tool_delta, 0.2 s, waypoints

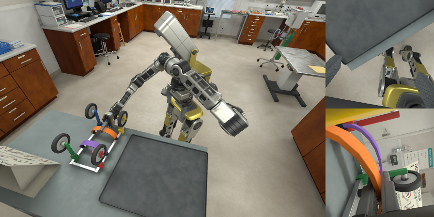R -363 785 631, -27 1 -96, 1 -100 -1, 6. L 87 495 553, 0 100 0, -50 0 87, 110. Base. Camera 883, 3 67 74, 100 -5 0

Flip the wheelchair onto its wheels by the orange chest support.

R500514500499500500494 L499500500 B500500500
